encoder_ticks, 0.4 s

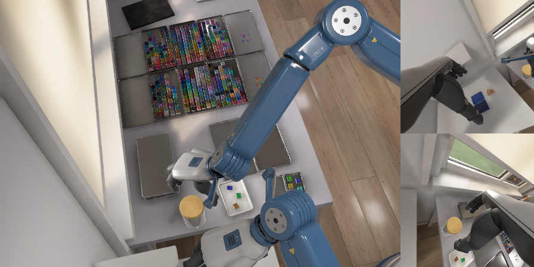R joints -54 142 36 95 76 -59 99, 842 -383 218, 0 1 -100, 76 -65 -1, 108, tips 21 2 177, 34 131 178, 9 131 178, -14 57 94, -30 55 84. L joints 94 11 -68 86 56 -100 65, 794 -89 425, 0 0 -100, -100 0 0, 136, tips 22 15 175, 30 -149 177, 6 -149 178, -18 -150 173, -40 -147 146. Torso joints 309. Camera 821 281 1527, -2 -55 -83, -98 19 -10
1438,3665,2460,3133,2915,1374,3176,108,21,2,177,34,131,178,9,131,178,-14,57,94,-30,55,84,3121,2174,1274,3028,2687,905,2793,136,22,15,175,30,-149,177,6,-149,178,-18,-150,173,-40,-147,146,309

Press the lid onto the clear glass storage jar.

done
